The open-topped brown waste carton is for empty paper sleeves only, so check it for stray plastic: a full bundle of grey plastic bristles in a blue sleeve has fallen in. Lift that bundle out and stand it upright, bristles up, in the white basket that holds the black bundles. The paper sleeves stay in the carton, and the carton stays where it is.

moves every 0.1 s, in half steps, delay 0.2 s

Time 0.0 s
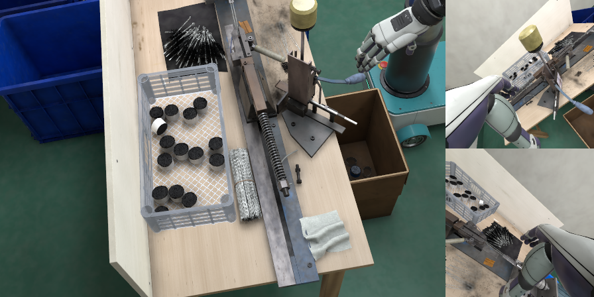C559 R498741554500600500401500486093t515490622i521603619m504605623r487605619l472601598e531713638 L562738447500600500599500514093t515510622i521397619m504395623r487394619l472398598e642748458

hold
Lm500501500
Li498500500m500515501r500508502l500502501
Li496500500m500539494r500536501l501519507
Li495500500m501558477r501558485l504543503
Lm502552466r503561465l509561482
Lm502530470r504539462l509549468
Li499500500r503517472l507526470
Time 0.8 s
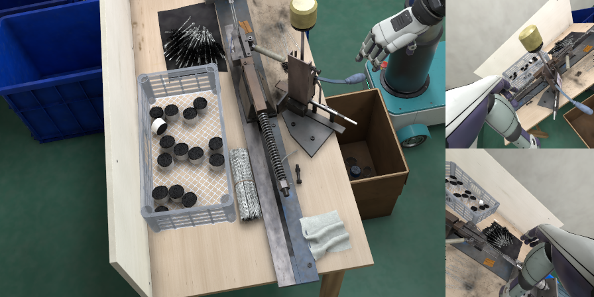C559 R497741554500600500401500486093t515490622i521603619m504605623r487605619l472601598e531713638 L562738447500600500599500514075t515510622i517397619m505444611r487441615l474429605e642748458

Lm501503493r501503489l503508484
Lr500502494l502502495
R502496502 L502514504498494500500t500496500i500503501r500501496l501501497
R504490504 L504540508496486500500t500492500i500506502
R506478510 L506566512496478502500t500490500i500509503
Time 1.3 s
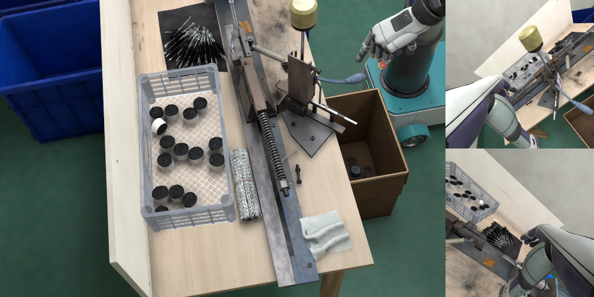C559 R498741554500600500401500486093t515490622i521603619m504605623r487605619l472601598e531713638 L562738447500600499599500515065t515510622i516397619m507464587r491468580l482468572e642748458

R509468516498498502500 L509586516494470504500t500489500i499510503
R511458520498496502500 L513598517494468504500t500489500i499511502
R515450523498496502500 L515600519494468504500t500489500i500511502
R517442525498496502500 L517600519496468504500t500490500i500510501
R517438529498496502500 L519600519496468504500t501489500i501512501m500501498r500500498l501500499
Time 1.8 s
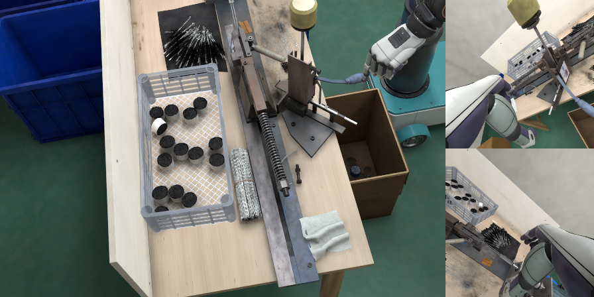C559 R499733557499600499401499484093t515490622i521603619m504605623r487605619l472601598e532710641 L564760451498600495592504539042t515495622i515411622m507464587r491469578l482468570e647765467

R517434531496498502500 L521600519496468504500t500505500i500502500m499500500r500500499l500499500
R519434531496496502500 L525600519498468506500t500505500i500499500
R519432529498496502500e515454527 L525598519498468506500t499503500i499497500m500499501
R519434529498496502500e519448531 L525598519498468504500t500498500l501500501
R517438529498496502500e517460527 L525598517500468502500t500495500
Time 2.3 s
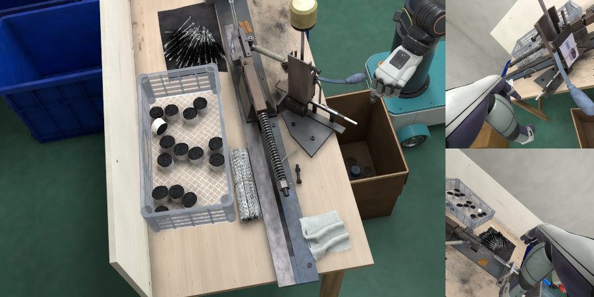C559 R504716565497600496402496480093t515490622i521603619m504605623r487605619l472601598e534702648 L570788456495599491576509565035t515491622i515419623m506464586r491469578l481467570e659783487

R515442527498496502500e515468521 L525600517500468502500t501483497i501517499m500501498r500501498l501501499
R513448521e519462521 L523600517500468502500t500498500i500499500m500501500r500501500l500500501
R513456519498498500500e519464521 L521600517500468500500t500496499i500501500l500500501
R511468516498498500500 L517600517500470498500t500505501i500494500m500500501r500500501
R504478510 L511600518500470496500t500504500i500496499e486522559
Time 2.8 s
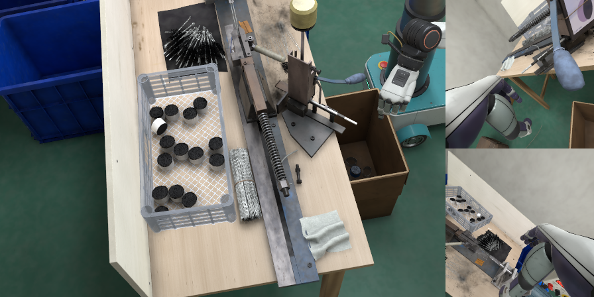C559 R508700572495600494403494478093t515490622i521603619m504605623r487605619l472602598e539690655 L576815460496599490552511585022t515481621i515424623m506464586r491469578l482468570e666794510

R502488504 L507602516500470494500i500497500e485516529
L504602510502468494500e482510503
L504600504502468492500i500499500e468512501
L500596500502468492500e458514496
L500592500504466492500e450514494
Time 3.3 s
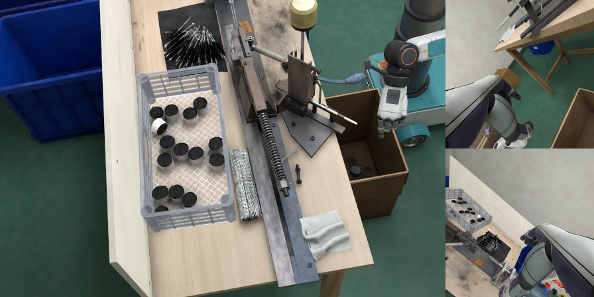C559 R510696574495600493403494477093t515490622i521603619m504605623r487605619l472602598e540687657 L579844464504599491525508596030t515486622i515419623m506464587r491469579l481468571e662799522

L500586500506466492500e444516498
L500584506506466492500e444512492
L500580510506466492500e442510496
L501574516508466494500e440508501
L501574530508466494500e444506500
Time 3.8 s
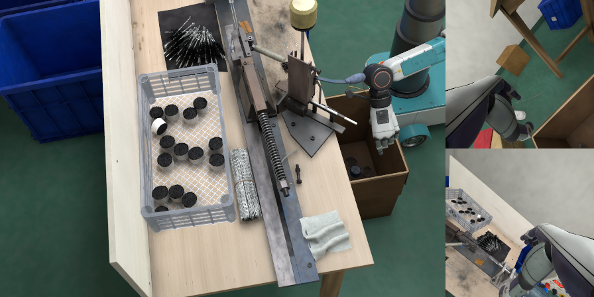C559 R509696574495600493403493477093t515490622i521603619m504605623r487605619l472602598e540687657 L579869465514599497493504600030t515486622i515418623m506464587r491469579l481468571e648803521

L502570538508468494500e446504494
L500568548508468494500e446502496
L500568558508466496500e444500496
L501568568508466496500e442498500
L501564572506468496500e437500517
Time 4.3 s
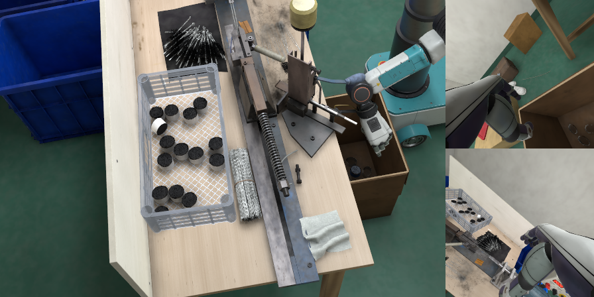C559 R509696574495600493403493477093t515490622i521603619m504605623r487605619l472602598e540687657 L579889475518598510462498592030t515486622i515418623m506464587r491469579l481468571e632804520

L501562576504470496500e433500531
L504560584504470496500
L506556586504472498500
L507544576504476498500
L508530558502482500500
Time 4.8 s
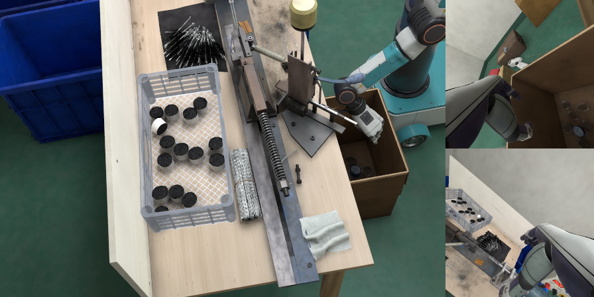C559 R509696574495600493403493477093t515490622i521603619m504605623r487605619l472602598e540687657 L580907497517597520436496577030t515486622i515418623m506464587r491469579l481468571e614804526

L505518534500490500500
L503508514500496500500
hold
hold
hold
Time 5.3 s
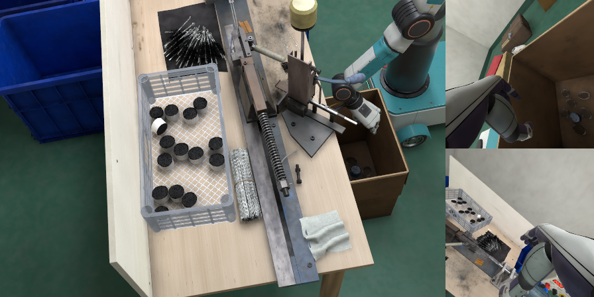C559 R509696574495600493403494477093t515490622i521603619m504605623r487605619l472602598e540687657 L581913508515596522427495569030t515486622i515418623m506464587r491469579l481468571e604802530

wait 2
Le502500490
hold
Le501498480
hold
Le499496478
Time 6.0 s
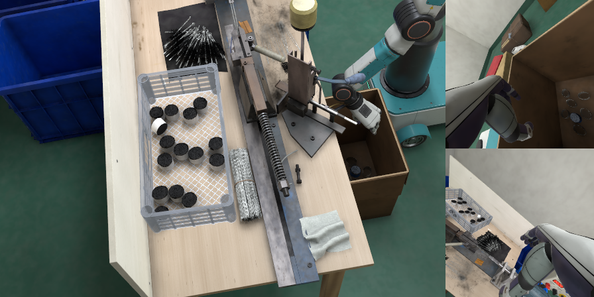C559 R509696574495600493403494477093t515490622i521603619m504605623r487605619l472602598e540687657 L581913508515596522427495569030t515486622i515418623m506464587r491469579l481468571e604802529

Le497496476
Le495494478
L498498498
Le493494482
Le491494478
